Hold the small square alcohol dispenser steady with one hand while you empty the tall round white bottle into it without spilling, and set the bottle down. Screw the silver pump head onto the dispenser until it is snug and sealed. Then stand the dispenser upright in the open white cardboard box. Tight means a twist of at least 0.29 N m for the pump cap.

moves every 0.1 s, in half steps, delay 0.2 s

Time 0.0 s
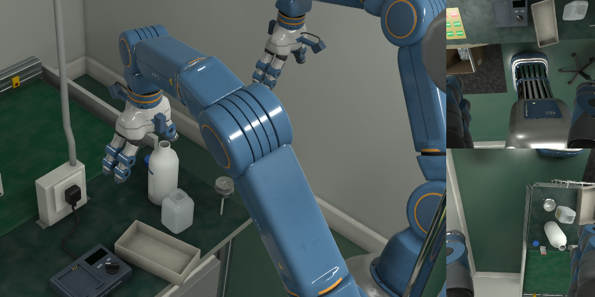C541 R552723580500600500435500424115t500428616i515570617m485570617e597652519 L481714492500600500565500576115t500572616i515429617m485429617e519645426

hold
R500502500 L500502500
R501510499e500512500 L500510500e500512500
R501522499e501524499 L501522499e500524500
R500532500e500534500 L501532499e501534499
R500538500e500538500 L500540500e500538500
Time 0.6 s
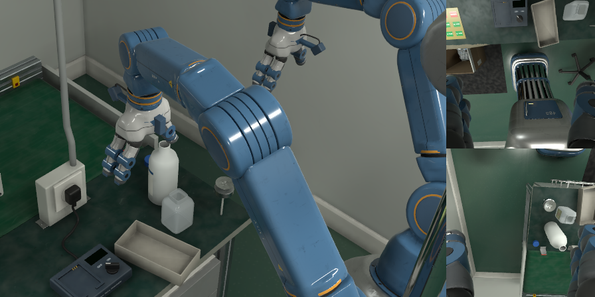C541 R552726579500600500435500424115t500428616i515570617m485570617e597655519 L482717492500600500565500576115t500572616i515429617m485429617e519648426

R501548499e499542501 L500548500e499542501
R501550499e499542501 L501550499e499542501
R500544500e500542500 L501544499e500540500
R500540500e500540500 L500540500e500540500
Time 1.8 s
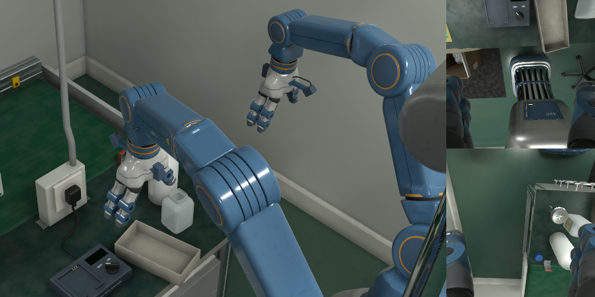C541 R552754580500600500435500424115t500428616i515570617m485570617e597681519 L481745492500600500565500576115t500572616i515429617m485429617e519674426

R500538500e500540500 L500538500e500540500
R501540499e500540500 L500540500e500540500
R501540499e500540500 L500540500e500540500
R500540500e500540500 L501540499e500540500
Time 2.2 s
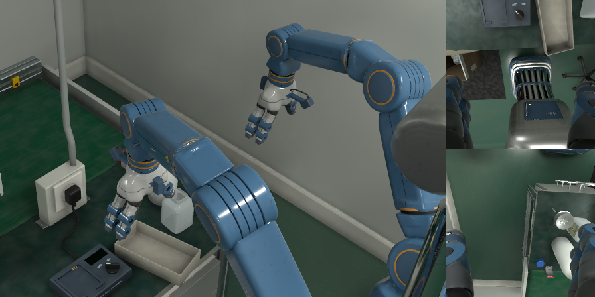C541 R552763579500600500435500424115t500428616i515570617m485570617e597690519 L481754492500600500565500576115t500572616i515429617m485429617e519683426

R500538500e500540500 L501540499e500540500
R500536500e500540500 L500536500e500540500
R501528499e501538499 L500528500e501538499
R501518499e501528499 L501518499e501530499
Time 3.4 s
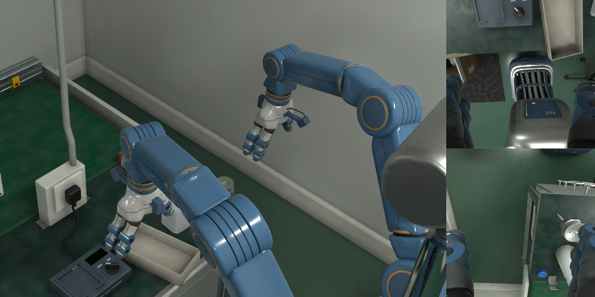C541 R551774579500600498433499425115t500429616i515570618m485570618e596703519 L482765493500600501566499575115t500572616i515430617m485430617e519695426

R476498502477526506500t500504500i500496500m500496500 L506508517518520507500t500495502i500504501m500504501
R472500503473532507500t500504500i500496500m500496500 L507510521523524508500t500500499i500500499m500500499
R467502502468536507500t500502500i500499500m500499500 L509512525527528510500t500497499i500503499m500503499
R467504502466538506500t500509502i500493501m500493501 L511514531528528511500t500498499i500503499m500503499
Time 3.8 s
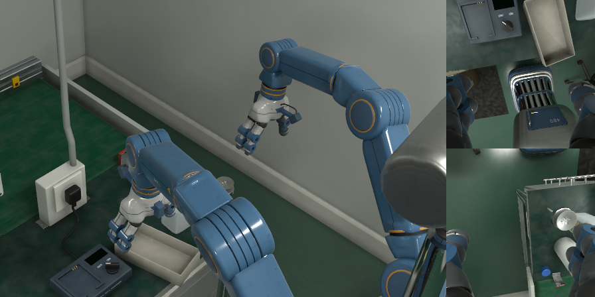C541 R547773580495599485423487438108t500434616i515565618m485565618e593708523 L483767496496599513575495566104t500564617i515437618m485437618e519694423

R465504502468538507500t500501500i500500499m500500499 L511516531530526513500t500497500i500503500m500503500
R465506502466540509500t500508501i500494501m500494501 L514516531531526514500t500494501i500505501m500505501
R467508502466540509500t500498499i500501499m500501499 L517518531531524514500t500486502i500512502m500512502
R467510502466538509500t500503500i500497500m500497500 L519522535533522515500t500499500i500501500m500501500
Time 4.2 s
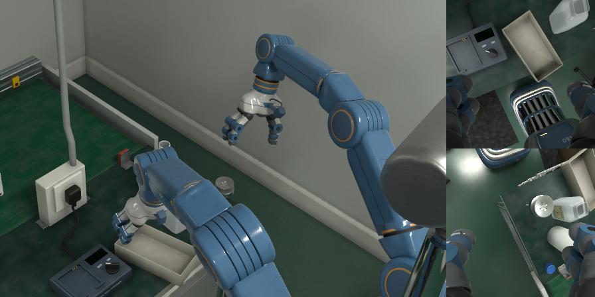C541 R539774580480590462409469473099t500439617i515560618m485560618e587726534 L485771504492592538589490544097t500561617i515441618m485441618e519693417

R466512503466538509500t500496499i500502499m500502499 L517524537534518517500t500503499i500497499m500497499
R465514502466540509500t500497499 L521528538534516517500
R465516502465540507500 L524532541534512520500
R466516503466538509500 L529534542535506521500
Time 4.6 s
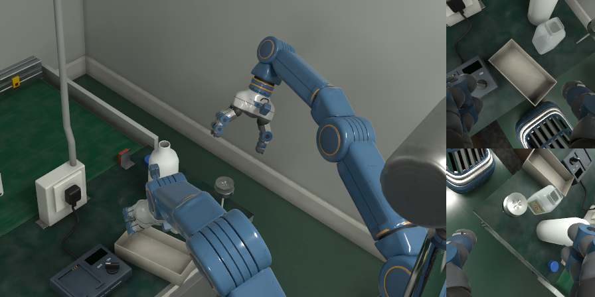C541 R532776581464579450408461505098t500439617i515560618m485560618e585738538 L489775511489581558595492530091t500558617i515444618m485444618e518693415

R466520503466538509500 L534538545537500520500
R467520502466540509500 L537540545535494521500
R467522502468540507500 L537540542534488520500
R467522502468538507500 L536540541533480518500
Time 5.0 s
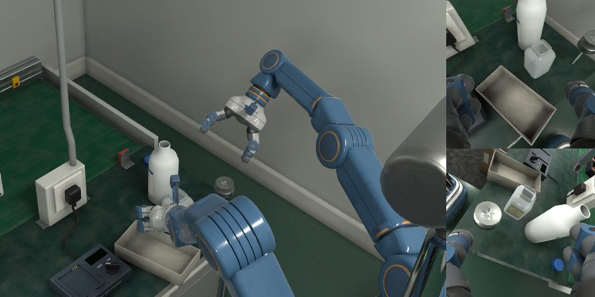C541 R523781581442560445419464546101t500437616i515561617m485561617e588745542 L496784522478558579596500526095t500559616i515442617m485442617e522695429

R466524500468538507500 L536542538530474518500
R466528500468540507500 L536542535528472517500
R467528502468540507500 L536540532526470514500
R467528502469538509500 L536536529523468511500
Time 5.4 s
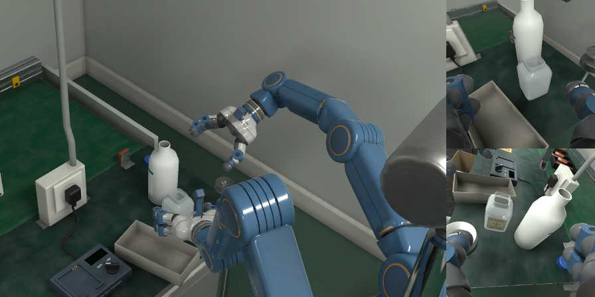C541 R516787582424543452439476575102t500437616i515561617m485561617e593742543 L504793530458535584590505543096t500560616i515441617m485441617e533705452

R470530502470534507500 L533534527521468510500
R475526500475530506500 L528528522517472506500
R479522499479526504500 L523522517514476503500
R484514499484518504500 L517516511511482503500
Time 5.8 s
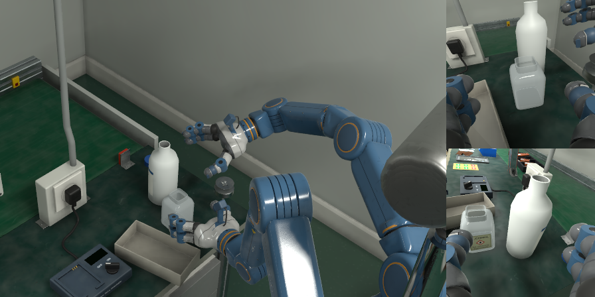C541 R510792582412530463459491591102t500437616i515561617m485561617e596742543 L510800535440520577579503561096t500560616i515441617m485441617e542715465

R490510499490512501500 L511512508506488503500
R494506500496508501500 L507506504504494501500e518514510
hold
R501500499500500500500 L501500499500500500500
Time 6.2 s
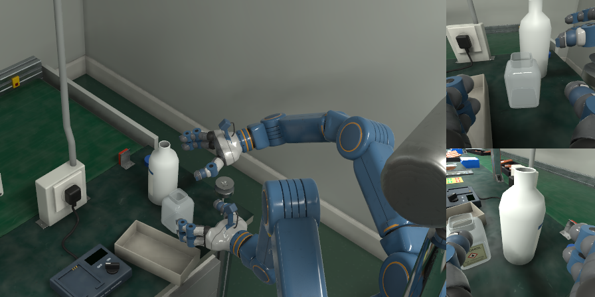C541 R507796582407525472471500596102t500437616i515561617m485561617e598743544 L513804538430514570571500570096t500560616i515441617m485441617e548723471

L500500500
R499500499t500503500i500497500m500497500 L499502501t500498500i500503500m500503500
R487504496t500505500i500495500m500495500 L490504510t500496500i500505500m500505500
R473510493i500495500m500495500 L480506520i500505500m500505500
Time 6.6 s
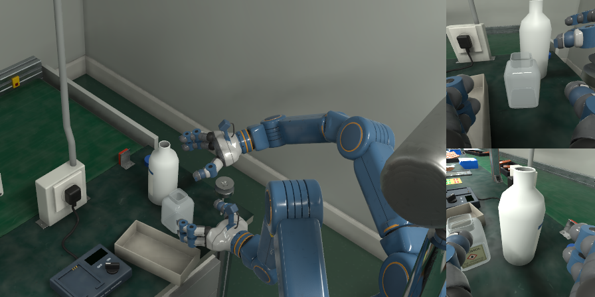C541 R507796582407524473472500596101t500437616i515561617m485561617e598743544 L513804538430514570571500570096t500559616i515441617m485441617e550724472

R462514487t500505500i500495500m500495500 L472508528t500496500i500505500m500505500
R456516485t500505500i500494500m500494500 L470510533t500496500i500505500m500505500
R457516486t500505500i500494500m500494500 L470512530t500496500i500506500m500506500
R460514489t500505500i500494500m500494500 L473514527t500496500i500506500m500505500
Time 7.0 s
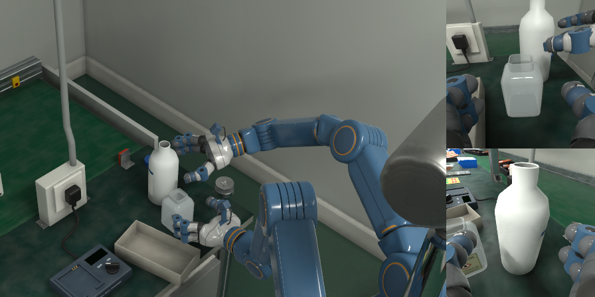C541 R499799580407524473472500596089t500443616i515555617m485555617e593747543 L508806544430514570571500571085t500555616i515448617m485448617e547728473

R467512490t500505500i500494500m500494500 L479512521t500496499i500505500m500505500
R473510490t500505500i500494500m500494500 L483510517t500496499i500505500m500505500
R482506493t500505500i500494500m500494500 L487508513t500495500i500505500m500505500
R487504496t500505500i500495500m500495500 L493506507t500495500i500505500m500505500
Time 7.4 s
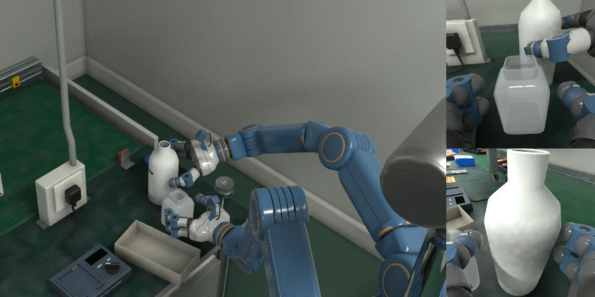C541 R491802577407524473472500596076t500449616i515548617m485548617e588751543 L503808549430514570571500571074t500550616i515453617m485453617e544733475

R494502497t500505500i500495500m500495500 L497502503t500494500i500505500m500505500
Rt500505500i500495500m500498500 Lt500495500i500505500m500505500
Ri500497500m500497500 Lt500495500i500505500m500505500
Rt500512498i500490499m500490499 Lt500495500i500505500m500505500
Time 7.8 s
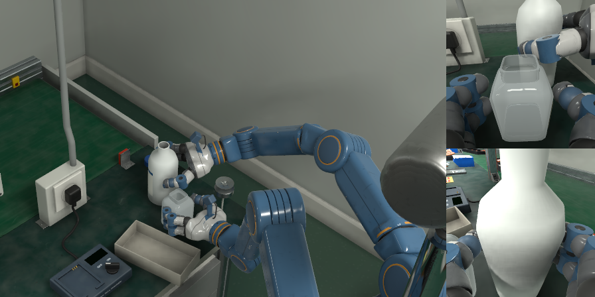C541 R490803577407524473472500596069t500453616i515544617m485545617e587752542 L502810550430514570571500570063t500544616i515459617m485458617e543734475

Rt500520495i500484497m500483497 L500498500t500495500i500505500m500505500
Rt500521495i500482497m500482497 Lt500501500i500505500m500499500
Rt500522495i500480496m500480496 Lt500497500i500502500m500503500
Lt500488497i500508498m500509498
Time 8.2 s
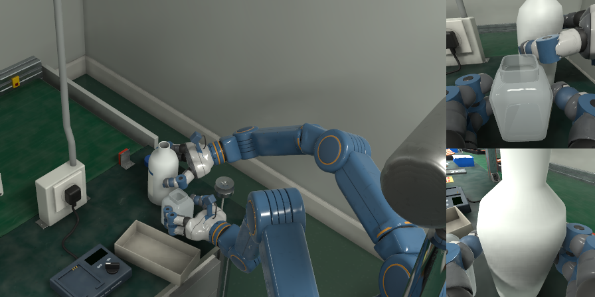C541 R490803577407524473472500596066t500455615i515543617m485544617e587751542 L501809550430514570571500570058t500542616i515463617m485461617e543734475

Lt500480494i500514496m500516496
Lt500478493i500516495m500517495
Lt500479493i500517495m500519495
hold
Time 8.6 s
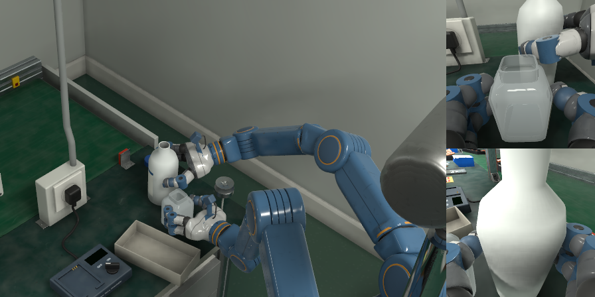C541 R490803577407524473472500596065t500455616i515543617m485543617e587752542 L501809550430514570571500570055t500539615i515463617m485462617e543734475

hold
hold
hold
R501498499
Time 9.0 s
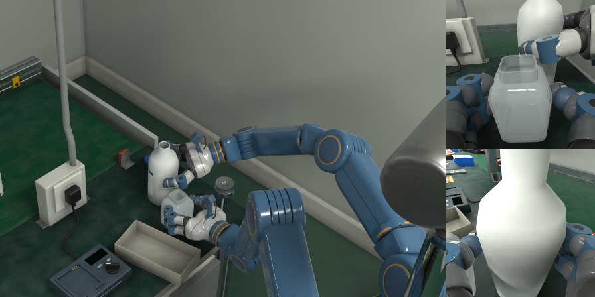C541 R490803577407524473472500596065t500455616i515543617m485543617e587752542 L501809550430514570571500570054t500539615i515463617m484462617e543734475

hold
hold
hold
R500482500 L508492494500502500500
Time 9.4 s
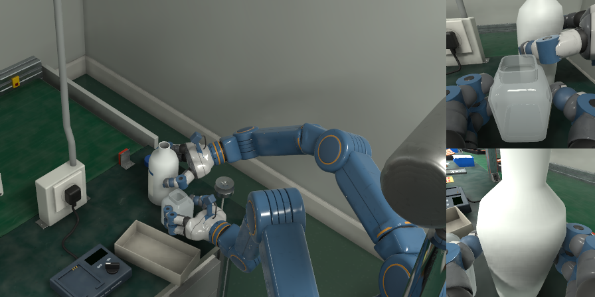C541 R490803577407524473472500596065t500455616i515543617m485543617e587751542 L501809550430514570571500570054t500539615i515463617m484462617e543734475

R501466499503498500500 L517484486
R504456496508494500500 L531486474500504500500
R506456494514492500500 L541496467500508500500
R506472494521488498500 L539500471i500518494m502519494
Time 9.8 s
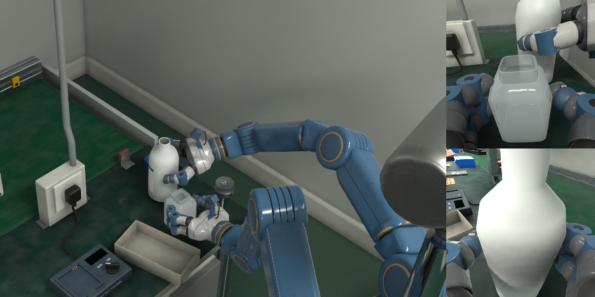C541 R490798577407525472471499596065t500455616i515543617m485543617e587749542 L504807548431514571572500570054t500539615i515463617m484462617e544732474

R507488493527482498500 L530504479500504500500
R510498493528480497500 L515508487
R510502493530482498500 L506510494e511508506
R508504491530482498500 L503508497e507506504
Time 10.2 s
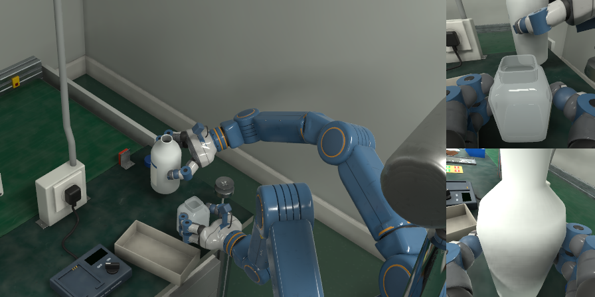C541 R491793575411531467461483590065t500455616i515543617m485543617e587744541 L511808542434514574575500566054t500539615i515463617m484462617e546729473

R510506493531482497500 Le501502501
R510506493531480497500
R508504491530480498500
R508504491528482497500
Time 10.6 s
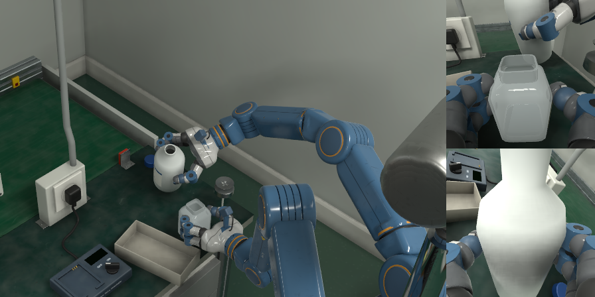C541 R493795574416541463448464578065t500455616i515543617m485543617e586742540 L512809542434514574575500566054t500539615i515464617m485462617e548729474

R510504490530482496500
R511504491531482497500
R510504493530480498500e491482489
R508506491530480498500
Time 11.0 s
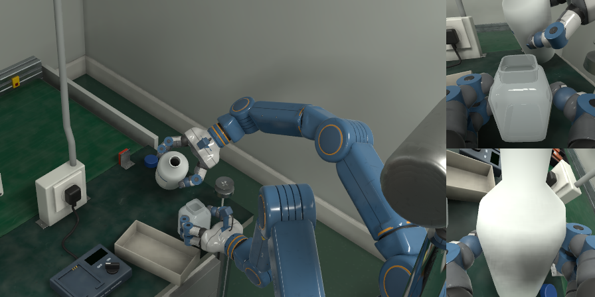C541 R496796572423552462436448557065t500455616i515543617m485543617e585739538 L512809542434514574575500566054t500539615i515464617m485462617e548729474

R508504491530482498500
R508504491531482497500
R508506491530482496500
R508504491528482497500
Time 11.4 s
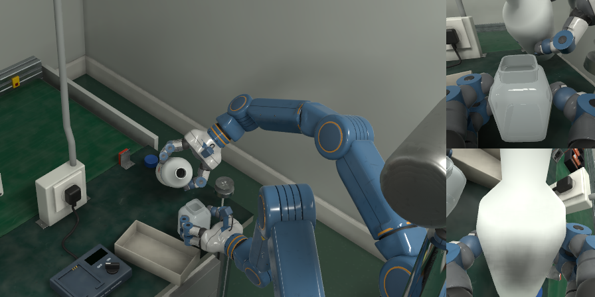C541 R497797570429560464430439537065t500455616i515543617m485543617e584735537 L512809542434514574575500566054t500539615i515464617m485462617e548729474

R510504493530480498500
R511504491531480497500
R508502491530482498500
R504500490530482501500
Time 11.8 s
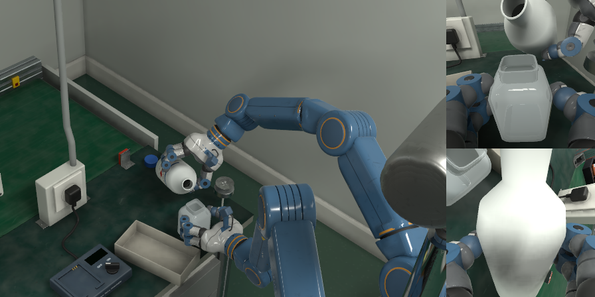C541 R499799569435569469425435511065t500455616i515543617m485543617e584731535 L512810542434514574575500566054t500539615i516464617m485462617e548730474

R501498493530482504500
R497494492528482508500
R491488492526482511500
R493488493521484510500
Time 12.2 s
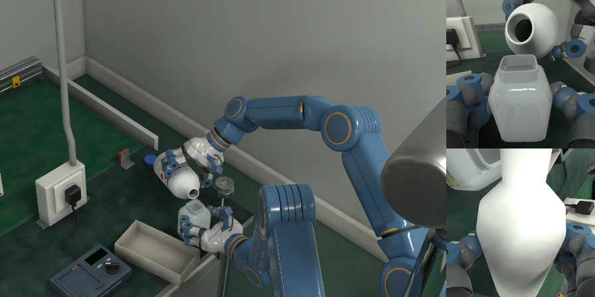C541 R500799567437574476426434486065t500455616i515543617m485543617e585725532 L512810542434514574575500566054t500539615i516464617m485462617e548730474

R491490494518488510500
R493492496514492508500
R496492496510492507500
R499494499506496503500 Li498517494
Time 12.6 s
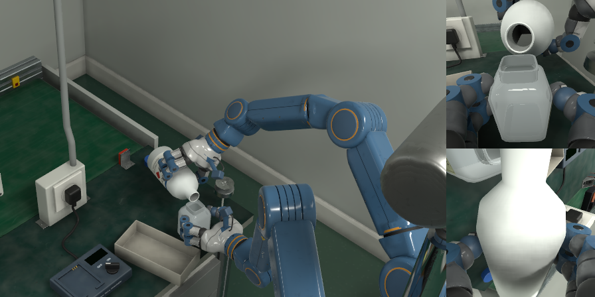C541 R497797565434572481435432467065t500455616i515543617m485543617e587723532 L512810542434514574575500566054t500539615i516464617m485462617e548730474

hold
hold
R499494496504496504500
R497490494511492508500
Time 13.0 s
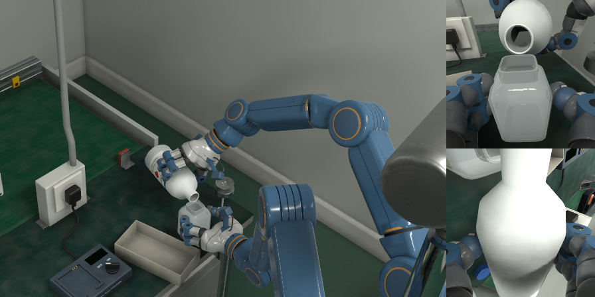C541 R497796565433572482436432464065t500455616i515543617m485543617e588722532 L512809542434514574575500566054t500539615i515464617m485462617e548730474

R496488493513490510500
R496488493511490508500
R496490493510492507500
R497492494509492508500
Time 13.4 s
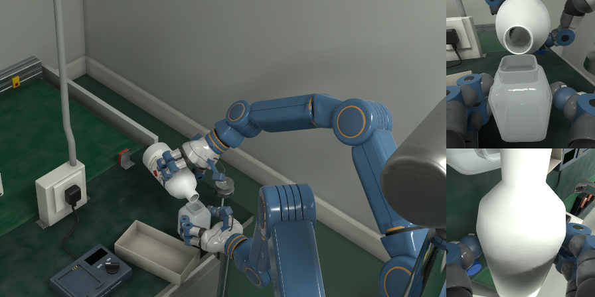C541 R496794564430570483443431455065t500455616i515543617m485543617e590722532 L512809542434514574575500566054t500539615i515464617m485462617e548729474

R499492496507494507500
R500492494507494507500
R500492494507494507500
R499492496507494507500
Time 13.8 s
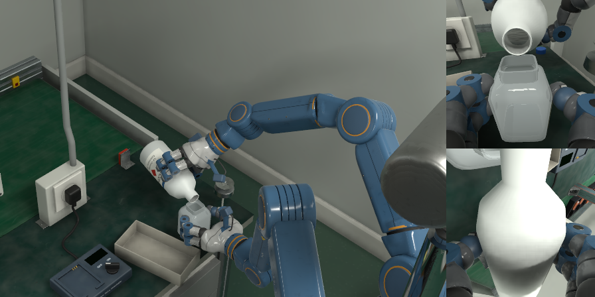C541 R496793563427566484450432447065t500455616i515543617m485543617e593721533 L512809542434514574575500566054t500539615i515464617m485462617e548729474

R499492496506494506500
R500492494506494506500
R500492494507494507500
R500492494507494507500
